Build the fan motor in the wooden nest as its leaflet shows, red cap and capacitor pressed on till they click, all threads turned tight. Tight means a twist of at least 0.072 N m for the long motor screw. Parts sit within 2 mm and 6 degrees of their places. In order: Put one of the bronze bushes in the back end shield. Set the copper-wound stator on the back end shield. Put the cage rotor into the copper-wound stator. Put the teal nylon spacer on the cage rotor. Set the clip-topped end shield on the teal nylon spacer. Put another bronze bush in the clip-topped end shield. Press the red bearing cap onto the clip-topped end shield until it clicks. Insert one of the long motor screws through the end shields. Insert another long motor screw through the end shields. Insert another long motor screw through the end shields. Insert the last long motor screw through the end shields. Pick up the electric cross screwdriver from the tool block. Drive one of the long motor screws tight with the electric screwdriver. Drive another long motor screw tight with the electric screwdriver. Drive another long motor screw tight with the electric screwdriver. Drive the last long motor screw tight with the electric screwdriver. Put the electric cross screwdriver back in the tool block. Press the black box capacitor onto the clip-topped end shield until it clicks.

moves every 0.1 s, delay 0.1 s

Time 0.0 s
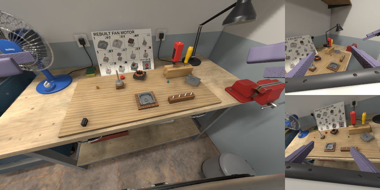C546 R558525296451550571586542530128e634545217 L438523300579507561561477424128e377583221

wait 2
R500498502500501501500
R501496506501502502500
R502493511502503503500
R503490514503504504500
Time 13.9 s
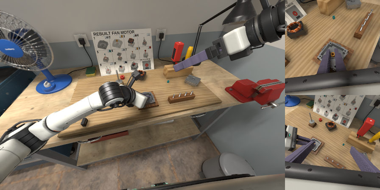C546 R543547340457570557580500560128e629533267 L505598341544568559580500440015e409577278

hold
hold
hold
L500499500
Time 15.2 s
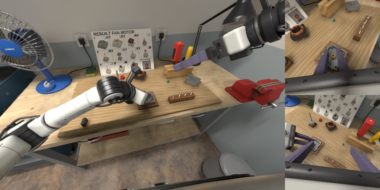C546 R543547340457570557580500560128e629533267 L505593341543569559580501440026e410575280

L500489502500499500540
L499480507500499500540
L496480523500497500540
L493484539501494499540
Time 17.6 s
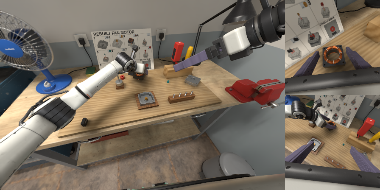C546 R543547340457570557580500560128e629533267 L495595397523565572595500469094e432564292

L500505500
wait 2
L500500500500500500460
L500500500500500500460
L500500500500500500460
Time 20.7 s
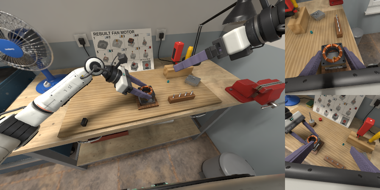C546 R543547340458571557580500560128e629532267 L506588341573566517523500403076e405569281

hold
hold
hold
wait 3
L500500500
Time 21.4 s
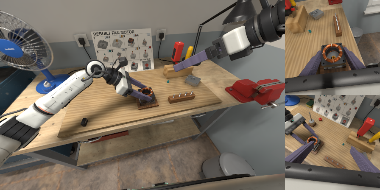C546 R543547340458571557580500560128e629532267 L506590340574566517523500403076e404570280

L500503500
L500503499
L500502499
L500503499
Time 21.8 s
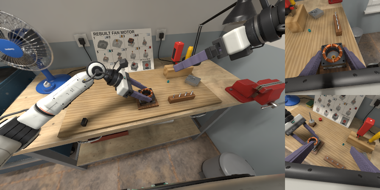C546 R543547340458571557580500560128e629532267 L506591340574565517523500403076e405571280

L499504500
L499502500
hold
hold
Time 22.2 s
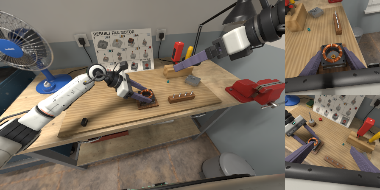C546 R543547340458571557580500560128e629532267 L506593340574565517523500403076e404572279

L500500499500500500514
hold
hold
hold
hold
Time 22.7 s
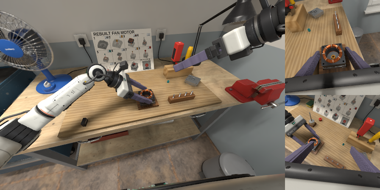C546 R543547340458571557580500560128e629532267 L506593340574565518523500403090e404572279

hold
hold
L500501500
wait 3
L500487500
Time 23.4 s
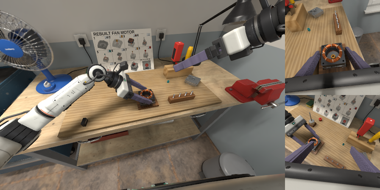C546 R543547340458571557580500560128e629532267 L506593340574565518523500403090e404572279

L498474501
L492464506500497500500
L483462513499494501500
L471468522499490501500
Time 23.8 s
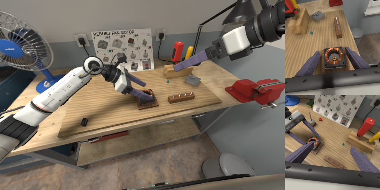C546 R543547340458571557580500560128e629532267 L505584341573565519525500403090e404568281

L461476529500486501500
L455481532500484501500
L454483533499484501500
L455483533500484501500
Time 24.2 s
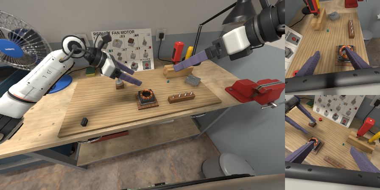C546 R543547340458571557580500560128e629532267 L486571355566567534546500411090e397558281

L456484532500484501500
L459488529500485501500
L466493524500488501500
L479503515500492501500
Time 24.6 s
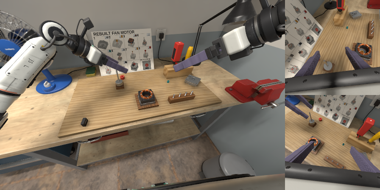C546 R543547340458571557580500560128e629532267 L470565367557567546563500422090e394554280

L491509506
L498508502
hold
hold
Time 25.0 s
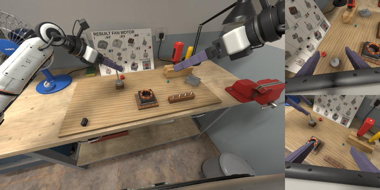C546 R543547340458571557580500560128e629532267 L464567371553568550568500427090e393554279

hold
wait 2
L500501500
hold
hold
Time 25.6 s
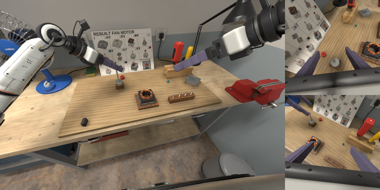C546 R543547340458571557580500560128e629532267 L464567371553568550568500427090e393554279

hold
L500509500500500500465
L500518500
L500522500
L500522500
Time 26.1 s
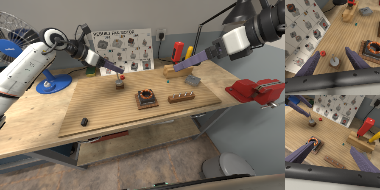C546 R543547340458571557580500560128e629532267 L464571371553568550568500427090e393556279

L500519500
L500513500
L500506500
hold
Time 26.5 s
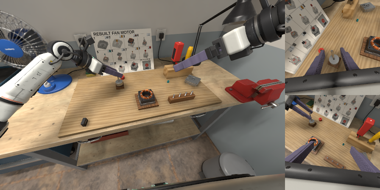C546 R543547340458571557580500560128e629532267 L464579371553568550568500427055e392560277

hold
L500500500499499500460
L500500500500499500460
L500500500500500500460
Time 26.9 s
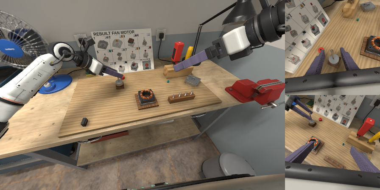C546 R543547340458571557580500560128e629532267 L464580371553568550569500428055e392560277

hold
L500500500500500500460
L500500500500500500479
hold
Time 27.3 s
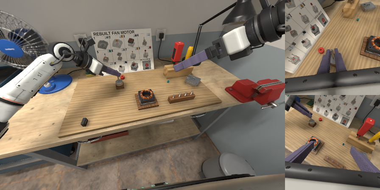C546 R543547340458571557580500560128e629532267 L464580371553568550569500427015e392560277

hold
hold
hold
L500498500
L500487500
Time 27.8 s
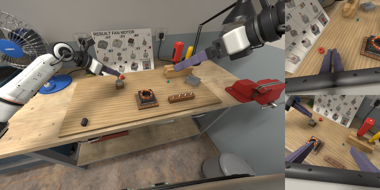C546 R543547340458571557580500560128e629532267 L464580371553568550569500427007e392560277

L502474499
L513467491
L525468482
L535476475
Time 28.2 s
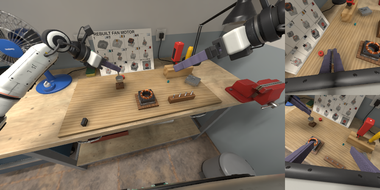C546 R543547340458571557580500560128e629532267 L468570369553568550569500428007e393556279

L542485470e510500507
L545491468
L545491468
L545491468
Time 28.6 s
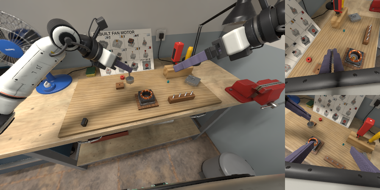C546 R543547340458571557580500560128e629532267 L486564355553568551569500428007e397555282

L543493469
L536504474
L526516481500501499500
L514520490
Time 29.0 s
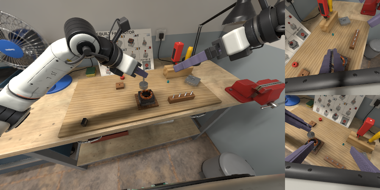C546 R543547340458571557580500560128e629532267 L503564343553568551569500428007e405554287

L505515496
L501508499
hold
hold
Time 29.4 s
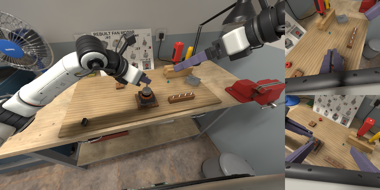C546 R543547340458571557580500560128e629532267 L506570341554568550569500427007e406558286

hold
hold
L500505500
L500510500
L499512499
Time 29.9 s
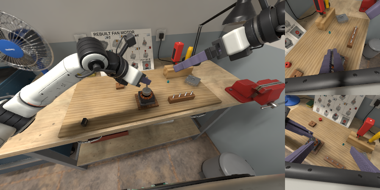C546 R543547340458571557580500560128e629532267 L506572341554568550569500427007e406559286

L499510500
L500507500
L500504500
L500503500
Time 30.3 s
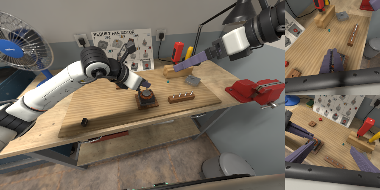C546 R543547340458571557580500560128e629532267 L506576341554568550569499427007e405561285

L500503500
L500502500
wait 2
L500503500
L500506500
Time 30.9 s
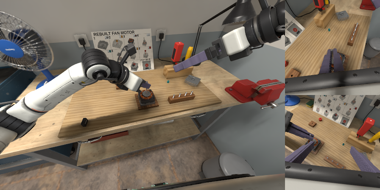C546 R543547340458571557580500560128e629532267 L506577342554568550569500427007e405562284

L500509500
L500511500
hold
hold
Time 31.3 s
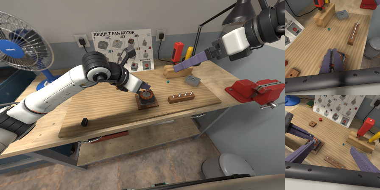C546 R543547340458571557580500560128e629533267 L505579341553568550569500427007e405564284

hold
hold
L500500500500500500531
hold
hold
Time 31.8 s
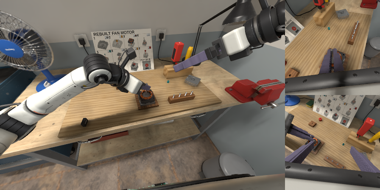C546 R543547340458571557580500560128e629532267 L505580341554568550569500427007e405564284

hold
hold
L500500500
hold
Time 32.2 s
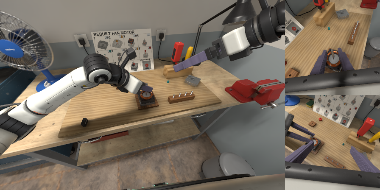C546 R543547340458571557580500560128e629532267 L505580342554568550569500427038e405564284

hold
R500508508500501500460 L499489500
R500518517500502500460 L497478501500499501500
R499528525500504500460 L490470505500497501500
R499534531500505500500 L481467509500495500500
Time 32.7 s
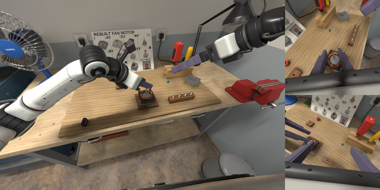C546 R543552345459571558581500558128e628534268 L504573342552568551569500428038e405561285

R499537535501506500500 L469474514499493500500
R499538535501506500460 L459484518499491500500
R499538535501506500460 L454492520499489501500
R499538535501506500470 L452496520499489501500
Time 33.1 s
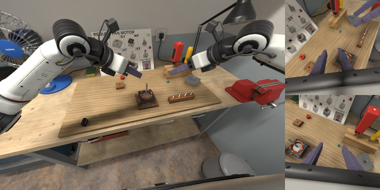C546 R542569360464571561586500551057e625538274 L489563349546569556578500437038e400555284

R500538535501506500500 L452498520499489501500
R500537534500506500500 L454500520499489501500
R500533530500505500500 L461503517499491501500
R500527525501504500500 L469507513500493501500
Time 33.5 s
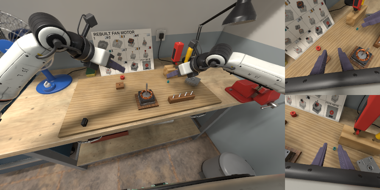C546 R542587377470571564590500543038e618546283 L467563358534571562588500452038e391553278

R500519518501503500500 L482510507500495500500
R500512511501502500500 L493511503
R500506505 L499508501
hold
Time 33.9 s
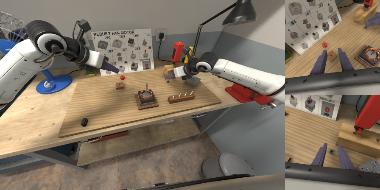C546 R542593382472571565592500540038e615549286 L462567360532571563590499456038e389554276

hold
R500499500
hold
hold
R500499501
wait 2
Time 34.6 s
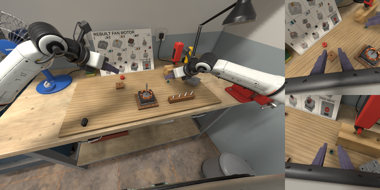C546 R542593383472570565592499540038e615549286 L462567360532571563590500456038e389555276

hold
R500508500
R500516500500501501500
R500517500
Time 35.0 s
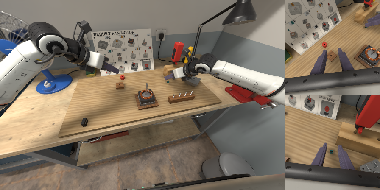C546 R542596383472570565592500540038e615550286 L462567360532571563590500456038e389555276

R500513499
R499507499
hold
R500500500
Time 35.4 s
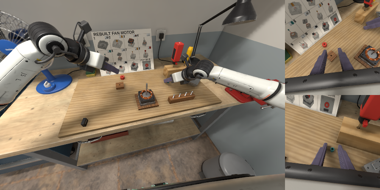C546 R542600382472570566592500539038e615552286 L462567360532571563590500456038e389555276

hold
R501500500500500500462
hold
R500500500
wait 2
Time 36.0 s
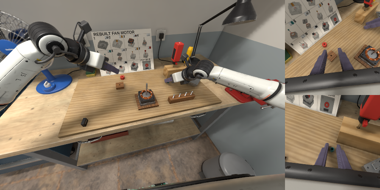C546 R542600382472570566592500539017e615552285 L462567360532571563590500456038e389555276

hold
R500498500
R498490499500499500500
R495480495e502488501
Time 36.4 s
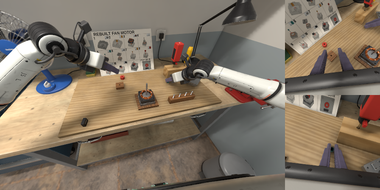C546 R542599382472570565592500539012e615552286 L462567360532571563590500456038e389555276

R486474485500497500500e502487501
R477471476500494500500
R472472471499492500500
R470474469499492500500
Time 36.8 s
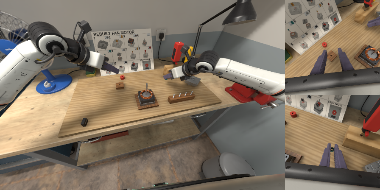C546 R534587375468570564589500545012e615547286 L462567360532571563590500456038e389555276

R468475468500492500500
R469476468500492500500
R470475468499492500500
R469475468499491500500
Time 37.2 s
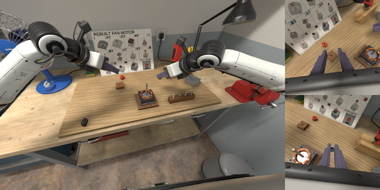C546 R521576361460570559583500556012e614544288 L462567360532571563590500456038e389555276

R469475468500491500500
R470476469500492500500e489487511
R474483472499494500500
R479491478500495500500
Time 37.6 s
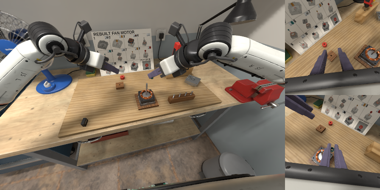C546 R507565347454570554576500565012e610539292 L462567360532571563590500456038e389555276

R487501487500496500500
R495507495
R499507498
R500503499500500501500
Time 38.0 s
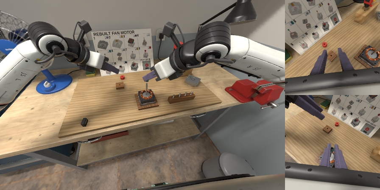C546 R503566342451570552573500569012e607538295 L462567360532571563590500456038e389555276

hold
hold
R500502501
R500505501
